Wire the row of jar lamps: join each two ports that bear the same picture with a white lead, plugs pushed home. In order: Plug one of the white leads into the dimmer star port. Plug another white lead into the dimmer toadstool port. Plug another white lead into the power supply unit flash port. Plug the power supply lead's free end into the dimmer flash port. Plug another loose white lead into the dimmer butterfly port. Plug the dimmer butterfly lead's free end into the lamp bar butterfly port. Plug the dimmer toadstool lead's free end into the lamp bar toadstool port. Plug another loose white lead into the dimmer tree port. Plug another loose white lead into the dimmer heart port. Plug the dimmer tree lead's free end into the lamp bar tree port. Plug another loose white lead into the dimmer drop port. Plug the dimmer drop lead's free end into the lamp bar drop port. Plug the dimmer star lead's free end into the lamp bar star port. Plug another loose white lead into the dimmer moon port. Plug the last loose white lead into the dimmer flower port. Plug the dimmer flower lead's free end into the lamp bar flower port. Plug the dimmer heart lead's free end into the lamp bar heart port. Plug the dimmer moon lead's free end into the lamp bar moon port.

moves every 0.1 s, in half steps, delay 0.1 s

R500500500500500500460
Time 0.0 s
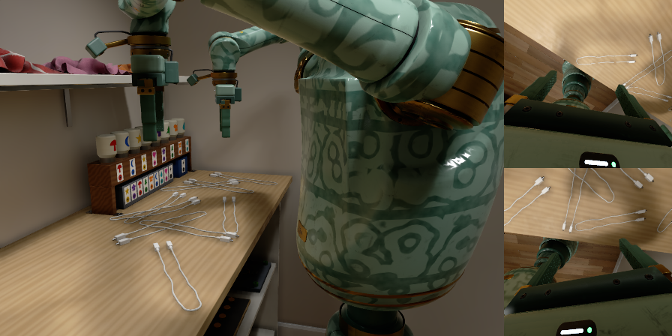C513 R481537512501600500487500599110e539461551 L458524418500600500487500599110e483469350

R500500500500500500460 L514500485
R502498500500500500460 L536500461
R502498499500500500460 L553498441
R503498497500500500460 L565498427
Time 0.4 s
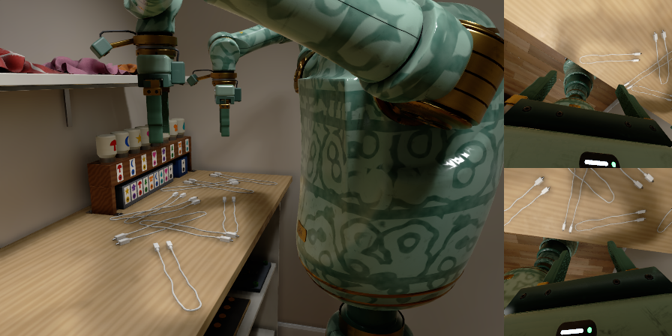C513 R481537512501600500487500599055e539461551 L463524413500600500487500599110e485469345

R500498498500500500479 L571498421
L576498418
L576498418
R502500500 L575500420
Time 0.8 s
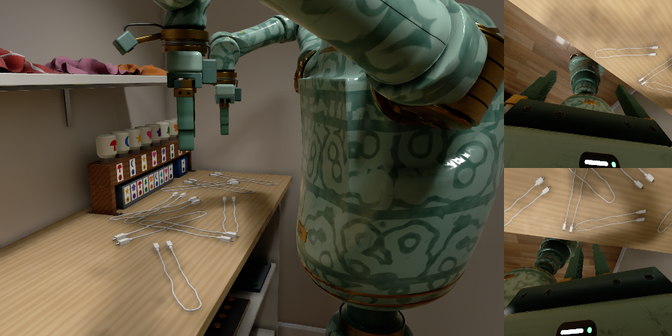C513 R481537512501600500487500599020e539461551 L478524396499600501487499599110e492469327

L567500426
L559498436
L541498457
L519500480
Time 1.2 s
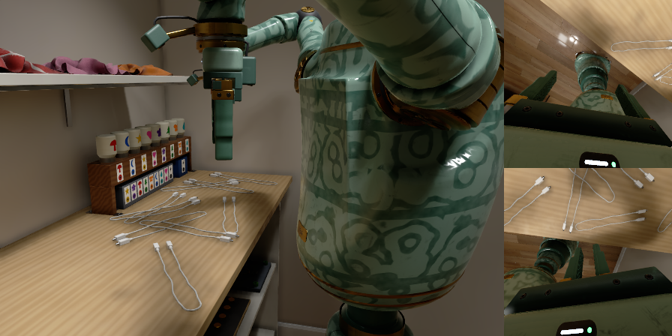C513 R481537512501600500487500599020e539461551 L491524381499600501487499599110e503471311

hold
hold
hold
R501500494498502500500
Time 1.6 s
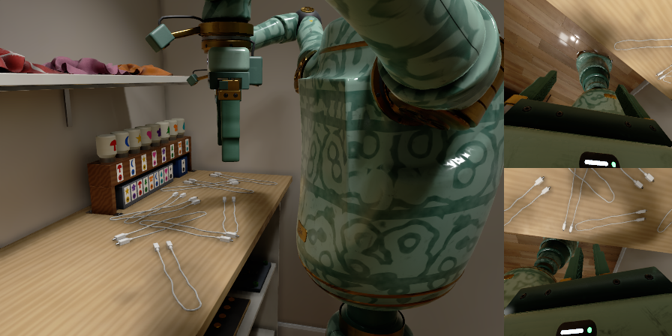C513 R481537512501600500487500599020e539461551 L492524380500600500487500599110e506471308

R499504477490506500500e493504502
R494508449478514499500e485510504
R491510418462526497500e477520509
R489506386447540491500e470528513
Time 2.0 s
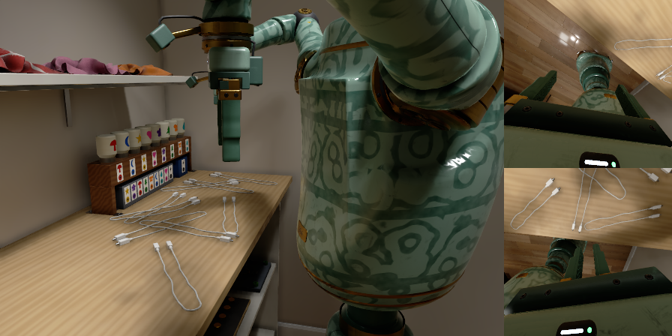C513 R481538504501599488495512599020e537462551 L492524380500600500487500599110e505471308

R488494365436552484500e466536514
R484476356426564474500e465544516
R476458360421572462500e467552517
R467442375419578451500e471556516
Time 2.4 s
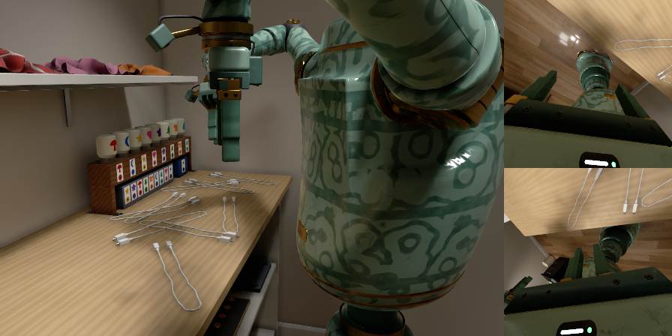C513 R477535476501582443538552576020e529469554 L492524380500600500487500599110e505471308

R457436397423578442500e476556515
R449436424430572440500e477558511
R446446450438562442500e483554510
R453458472449550448500
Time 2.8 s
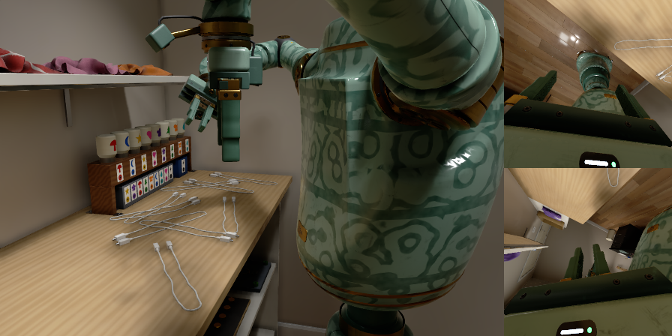C513 R468523456487546412587548512020e523480556 L492524380500600500487500599110e505471308

R464472487462538460500
R477484492479522478500
R491492496492510492500
hold
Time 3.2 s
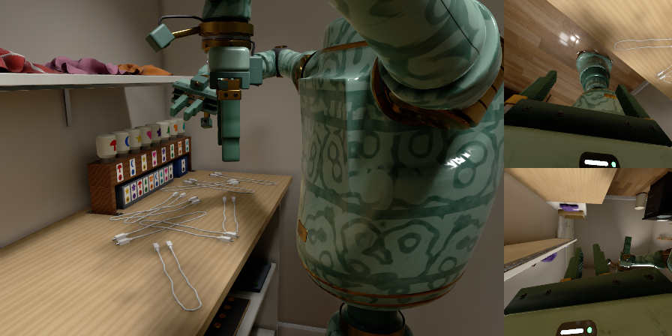C513 R462518453475530408595525483020e522487558 L492524380500600500487500599110e505471308

hold
hold
R500500500498500500500
R494496501493504494500
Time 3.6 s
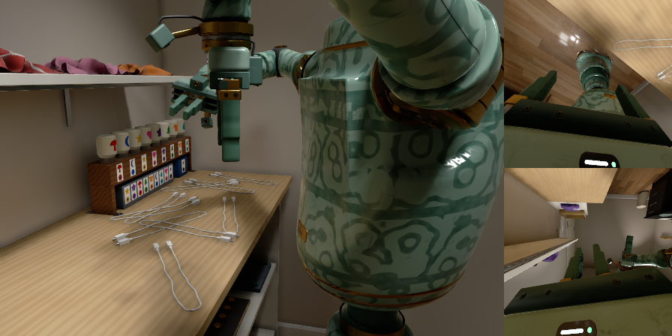C513 R462518453475530408595524482020e522487558 L492524380500600500487500599110e505471308

R486492499487514485500
R475488500478524472500
R464486504469532459500
R450488510461540449500
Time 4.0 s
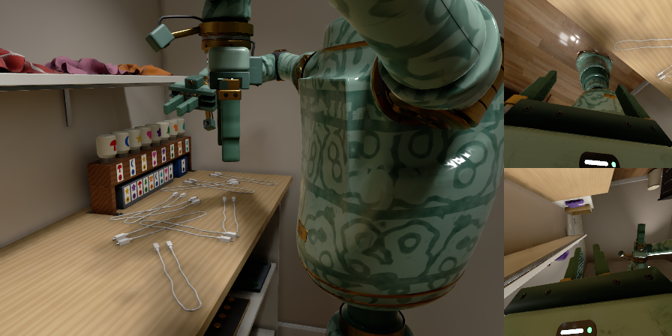C513 R457516453467523408594506468020e522489558 L492524380500600500487500599110e505471308

R441496521454548437500
R436510534446556425500
R435528546440560415500
R443552558438564407500e510552502
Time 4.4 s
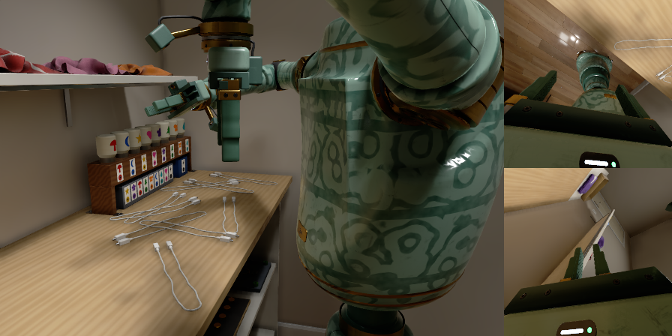C513 R444517459443514419565448445020e521497558 L492524380500600500487500599110e505471308

R455578567438566400500e515554499
R474602572439568395500e521556499
R500616568443570396500e525552500
R528624562447568397500e528548496
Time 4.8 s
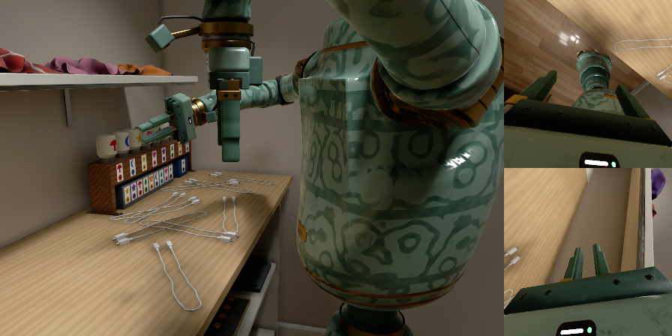C513 R436535473425534443482407469020e525508559 L492524380500600500487500599110e505471308

R551624554450566399500e530544495
R570616542457560405500e532538495
R583602531466554411500e532530497
R587584521472546421500e530526495
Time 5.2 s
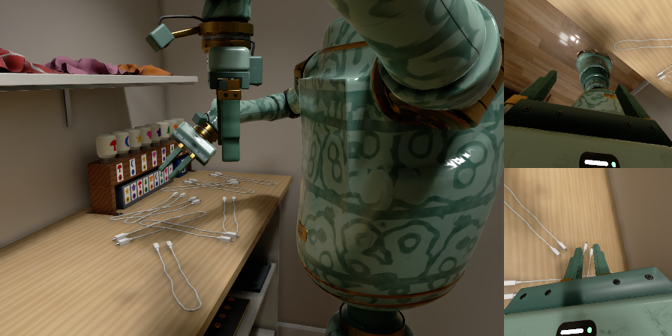C513 R450563484443571458418450527020e533520557 L492524380500600500487500599110e505471308

R585566513478540431500e528520496
R576548508483532442500e521514497
R563532505488522456500e515510496
R543520502493514469500e511506498
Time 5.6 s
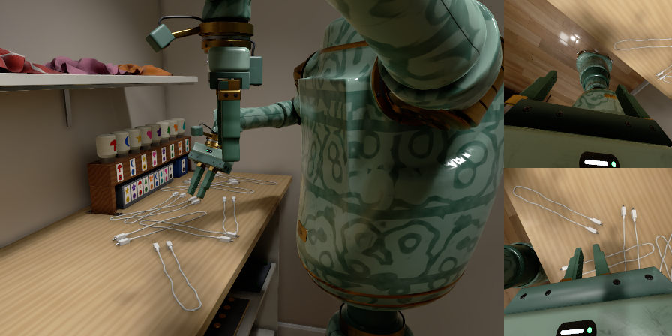C513 R467574486467585459415493552020e539524556 L492524380500600500487500599110e505471308

R523510499496508483500
R508502500
R502500500
hold
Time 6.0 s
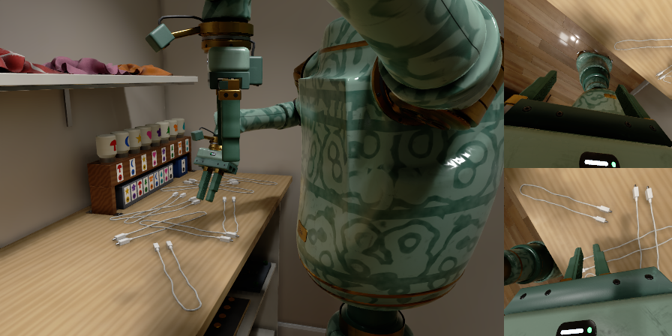C513 R470576486473587458417500555020e540524556 L492524380500600500487500599110e505471308

hold
R500496500e497490503 L502496500
R500484500e492460508 L502484500e498498500
R500470500e487434511 L502470500e500488500
R502462500e487428509 L502464500e502476500
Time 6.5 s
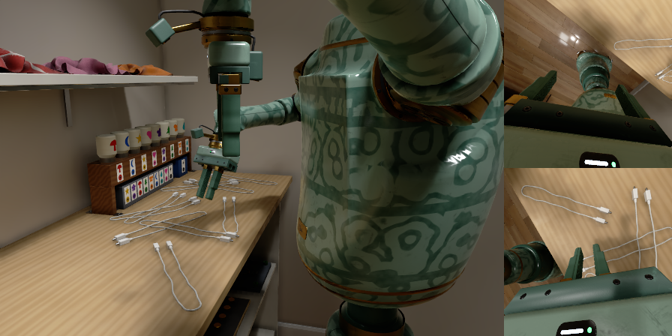C513 R469573486473587458417500555020e539521557 L492521380500600500487500599110e505471308

R502466500e490440506 L500468500e504476501
R500480500e493462504 L500480500e502486500
Re496488501
L498500500
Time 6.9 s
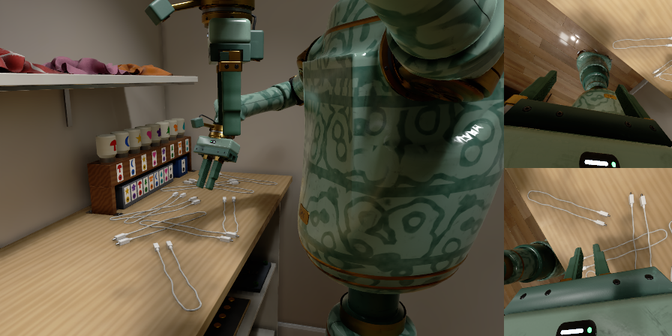C513 R470568486473587458417500555020e536508559 L492516380500600500487500599110e506466309

hold
R502500499
hold
B499499501
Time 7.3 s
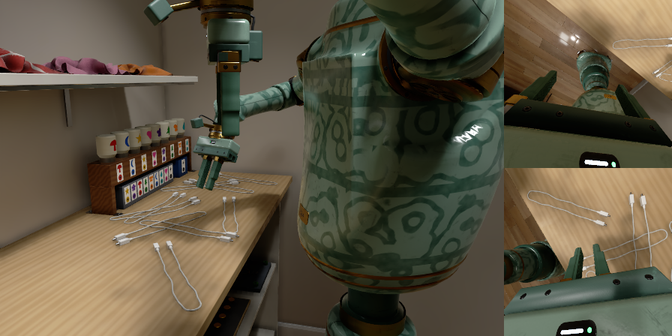C513 R470568486473587458417500555020e536508559 L492516380500600500487500599110e506466309

B497497504
L502498500 B494495508
R501498502 B490492512
B487489515
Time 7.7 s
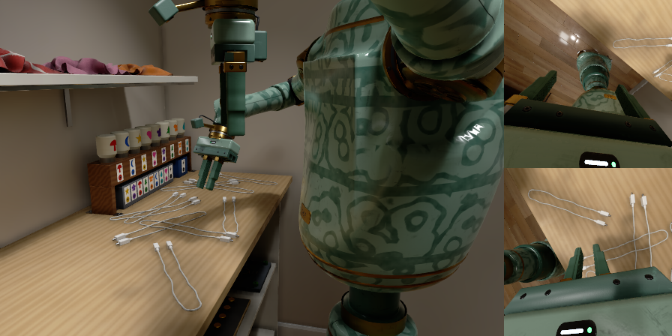C513 R470568486473587458416500554020e536508560 L494516380500600500485500599110e508466309

B484486519
B482484523
B479482527
B476479530
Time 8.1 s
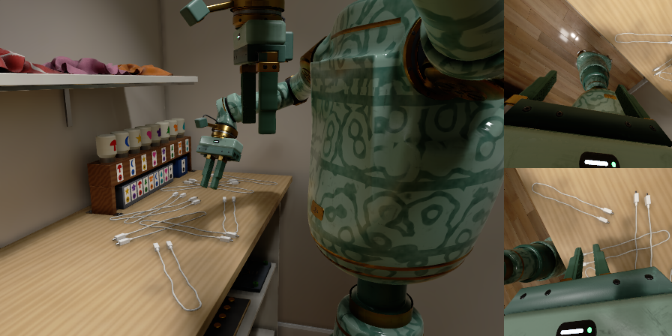C513 R473568488477587456412500547020e533508566 L505516384500600500478500598110e525466314

B474477533
B472475535
B470473538
B469472540
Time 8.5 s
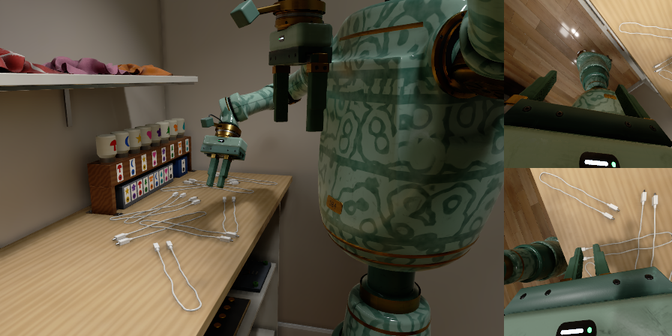C513 R476568491481587454408500539020e530508573 L518516390500600500470500595110e541466321

B467470542
B466469544
B464468545
B464467546
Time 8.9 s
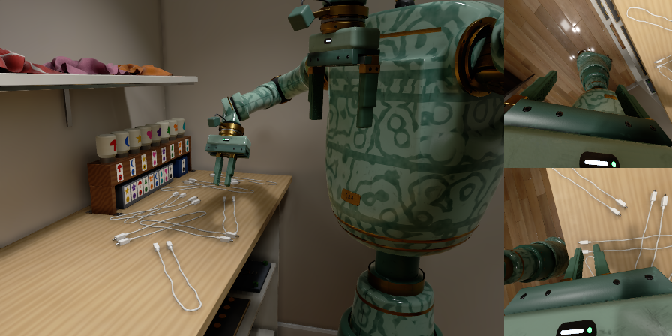C513 R481568494487587452404500527020e523508583 L535516400500600500457500590110e566466334

B463467547
B463466548
B463466548
B463467547
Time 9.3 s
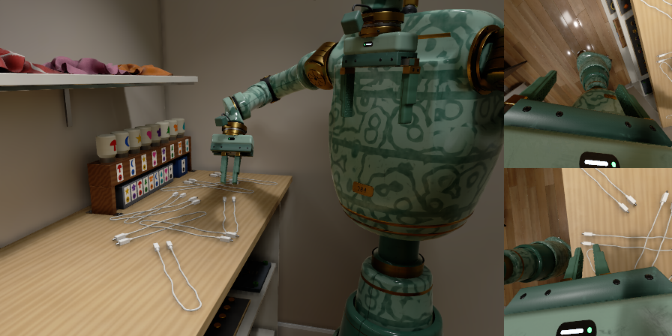C513 R486568500495587450401500511020e512508595 L554516415500600500443500583110e598466358

B463467546
B464467546
B465469544
B466470543
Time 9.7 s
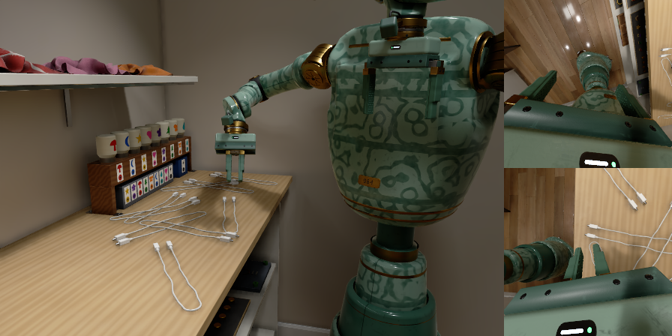C513 R489568505501587450400500499020e505508601 L567516429500600500434500575110e615466375

B468471541
B470472539
B472474536
B474477533
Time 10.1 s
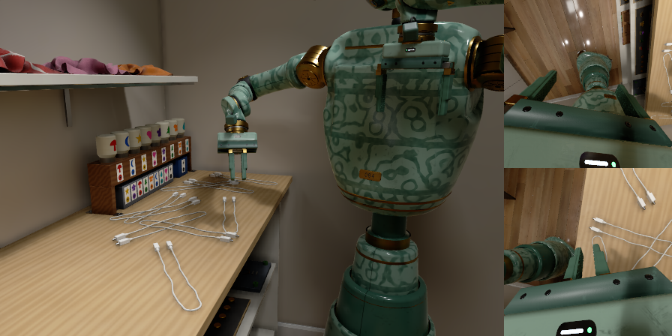C513 R491568510507587450401500487020e495508608 L578516444500600500425500566110e633466397

B476479530
B478481527
B481484524
B484486520
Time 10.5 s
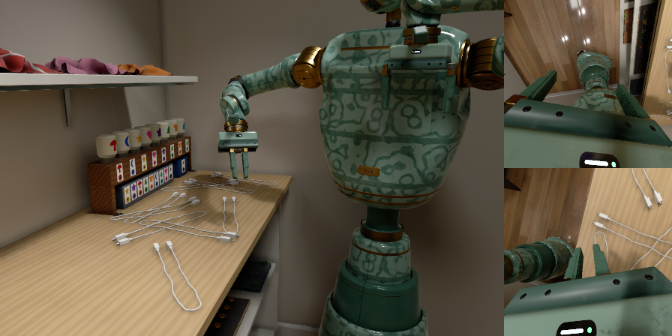C513 R492568514511587451403500477020e486508612 L585516457500600500419500559110e646466418

B487489516
B490491513
B492494509
B496497505
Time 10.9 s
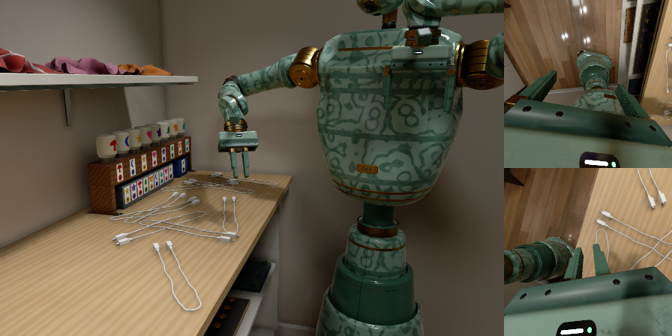C513 R493568516513587452404500474020e483508613 L588516462500600500417500556110e650466425

hold
hold
hold
hold
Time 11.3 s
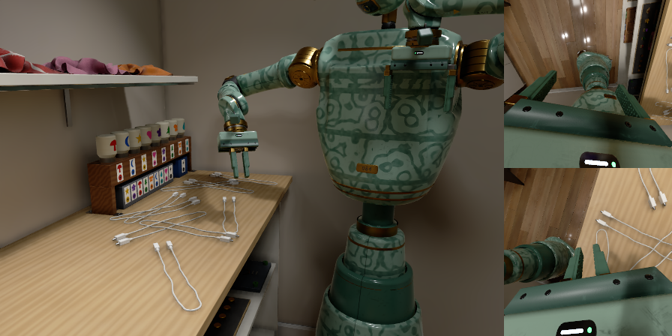C513 R493568516514587452404500473020e482509614 L588516463500600500417500555110e651466426

hold
R503508488500490500500
R502516474500480500500e459458457
R494518474500478500500e469482458
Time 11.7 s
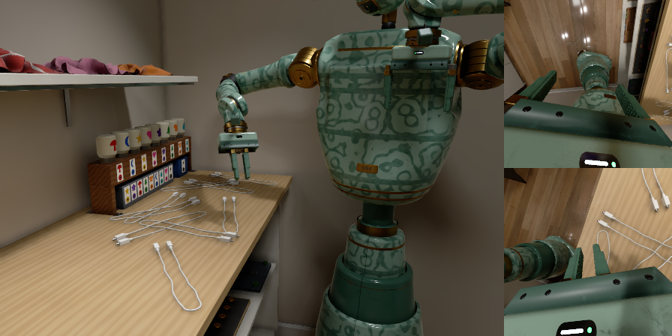C513 R493569514516587453405500468020e480506612 L588516463500600500417500555110e651466426

R494518476500478500500e488526472
R498520475500478500500e500558475
R497524470500474500500e507578471
R493534463500468500500e510590457
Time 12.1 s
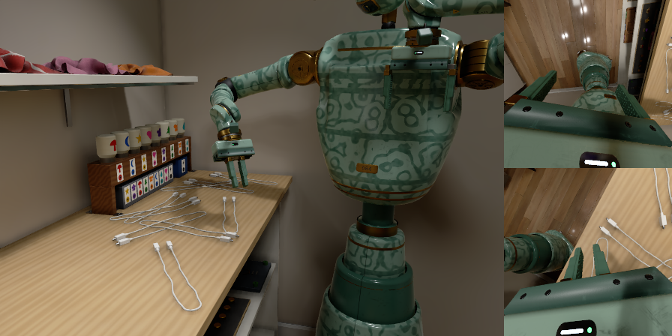C513 R492573509524587456412500453020e477510604 L588516463500600500417500555110e651466426

R490542456500462500500e510588443
R486546455500460500500e510576433
R483548459500462502500
R482548463500464502500
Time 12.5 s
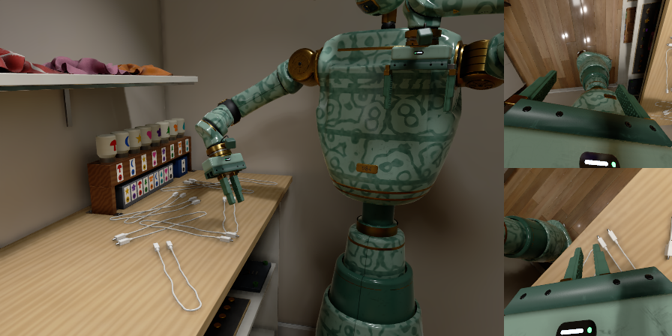C513 R489584498537586466431500428020e479531589 L588516463500600500417500555110e651466426

R482546465500466502500
R480542471500470502500
R484532480500478500500
hold
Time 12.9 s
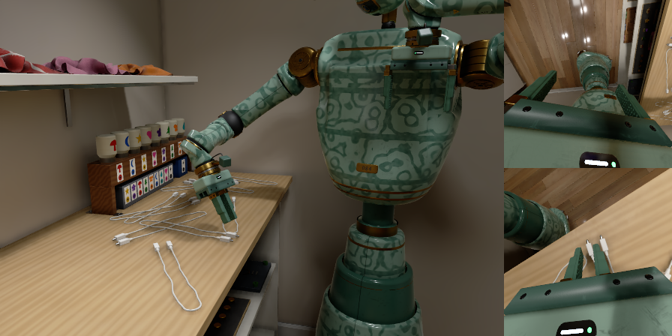C513 R485593492543586474448500415020e481537577 L588516463500600500417500555110e651466426

R498502500
hold
R500498500500500502500
hold
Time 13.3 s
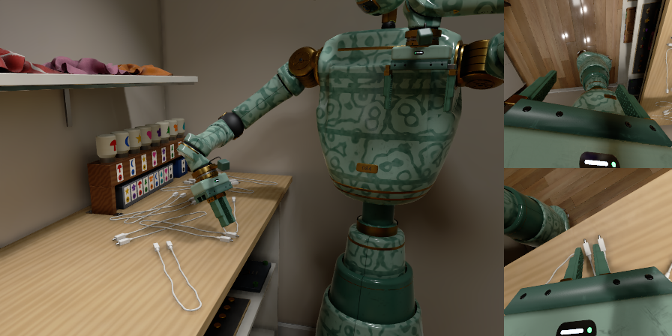C513 R485594492544586475450500414020e481538575 L588516463500600500417500555110e651466426

Re507512498
R502500500e522528495
Re533540492
Re538544487
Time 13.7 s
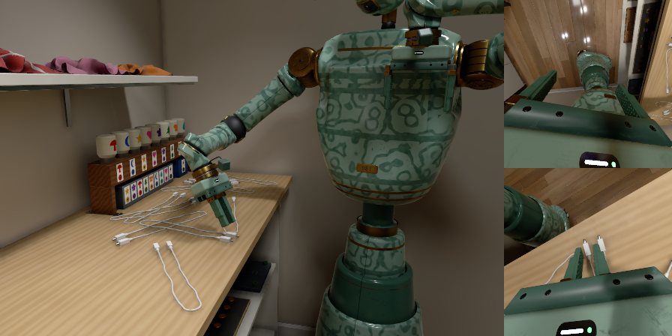C513 R485594492543587475450499413020e483541574 L588516463500600500417500555110e651466426

Re541544483
Re542542479
Re533530481
hold
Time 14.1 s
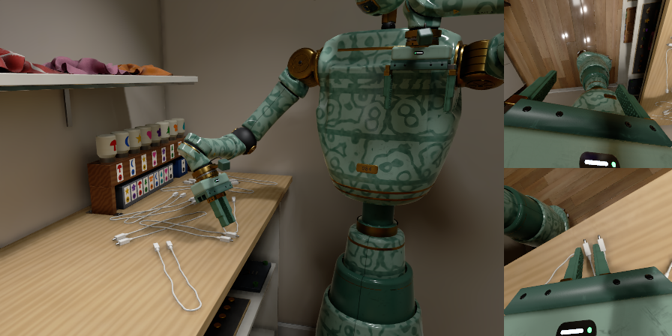C513 R485594492543586474450499413020e492550571 L588516463500600500417500555110e651466426

R501500502502500500500
hold
hold
R504510499500494500500
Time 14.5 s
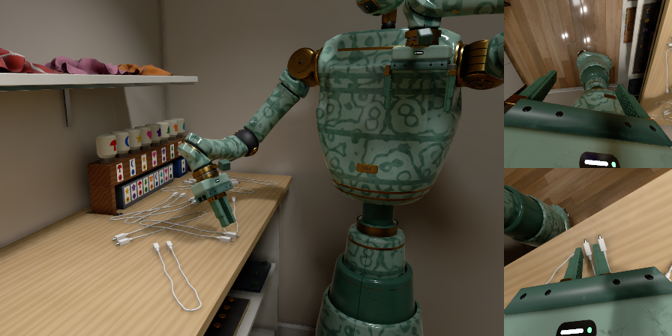C513 R485594492543587475450500413020e493552570 L588516463500600500417500555110e651466426

R507522498499488498500
R507524498
R502522500500496500500
R501518502
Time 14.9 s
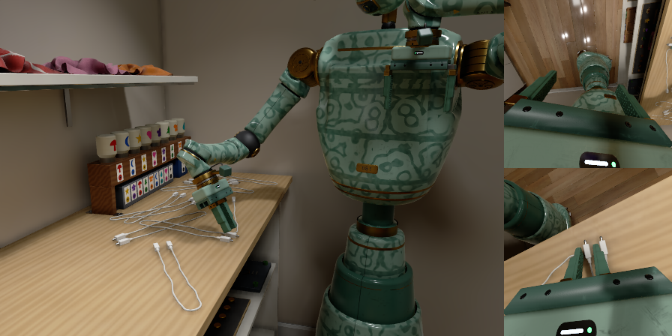C513 R486598491545586477455500411020e494553568 L588516463500600500417500555110e651466426

R500512500
R500506500
hold
hold
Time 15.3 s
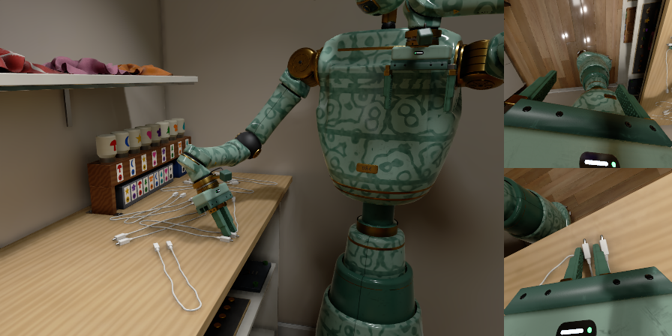C513 R486600491545586477455500411020e495553567 L588516463500600500417500555110e651466426

hold
hold
R500500500500500500480
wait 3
R502496500
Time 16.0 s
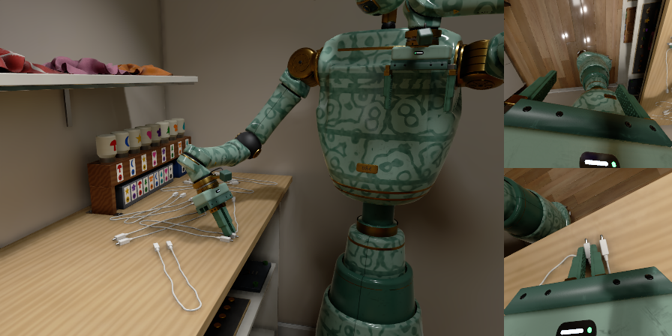C513 R486600491545586477455500411010e495553567 L588516463500600500417500555110e651466426

R500480500
R498464500500504500500
R493464502498516500500e494496517
R486476509498528500500e503502530
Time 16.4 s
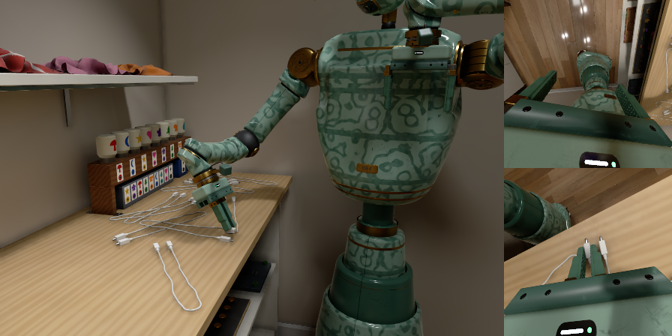C513 R485595491544586476453500412010e494552568 L588516463500600500417500555110e651466426

R480486514500536498500e508504535
R477490517500540498500
R477494517500540500500
R475496519500538500500
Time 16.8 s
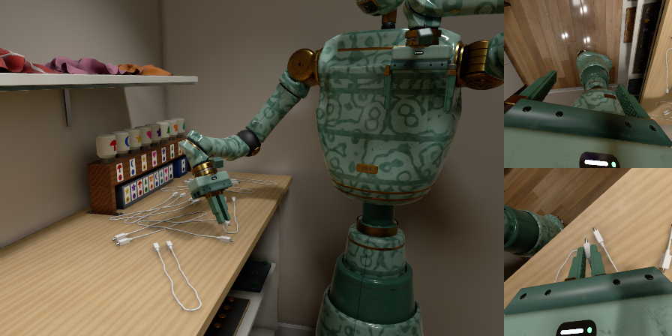C513 R481593494537586465431500428010e495553575 L588516463500600500417500555110e651466426

R475496519500538500500
R473498518500540500500
R471498520500540500500e522506528
R470496523500538500500e522508526
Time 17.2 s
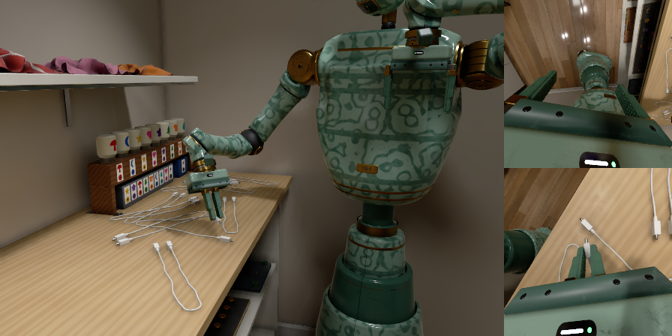C513 R475592498525586456413500451010e498553583 L588516463500600500417500555110e651466426

R470496523500538500500
R467496525500538500500
R465496526500538500500
R463496526500538500500
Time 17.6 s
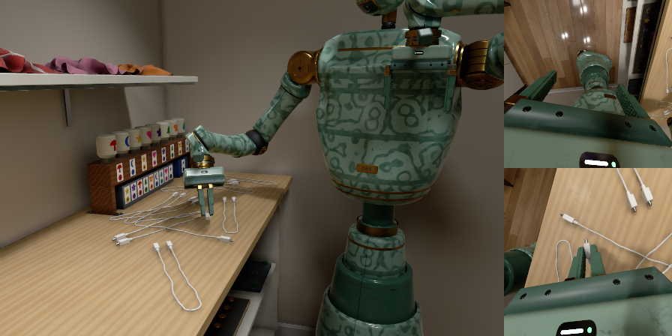C513 R468591503512586450402501478010e502554589 L588516463500600500417500555110e651466426

R463496526500538500500
R462496530500538500500e519506513
R461498532500540500500
R459498531501540502500
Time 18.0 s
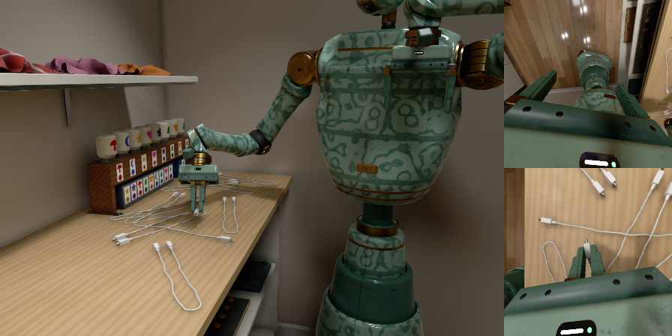C513 R459590510495586449401501511010e506555594 L588516463500600500417500555110e651466426

R460498529502538500500
R458498531500538500500
R457500533500538500500
R457500533500538500500e514510495
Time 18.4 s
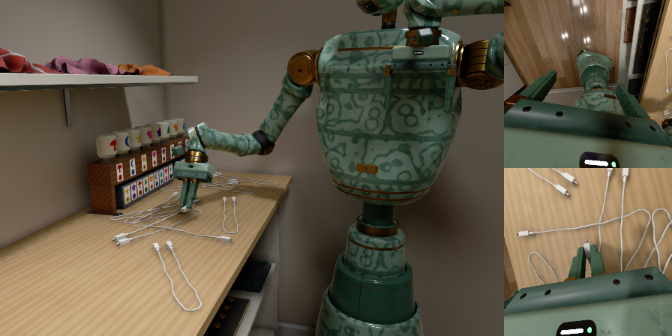C513 R451590516483586452406501535010e508555595 L588516463500600500417500555110e651466426

R457500535500538500500
R457502533501540502500
R457502533501538502500
R457502533500538500500
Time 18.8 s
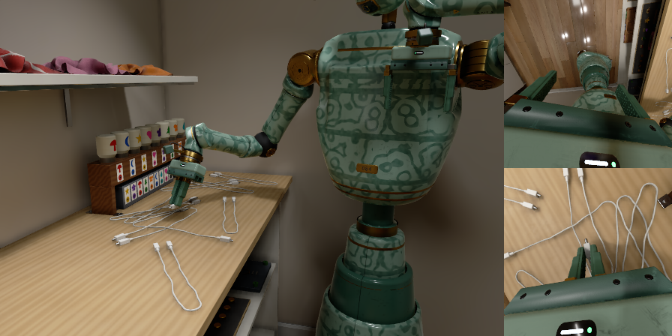C513 R441591523469586459420500561010e510557594 L588516463500600500417500555110e651466426

R458502535500538500500
R458502535500540500500
R459502533500540500500
R459504531502538500500
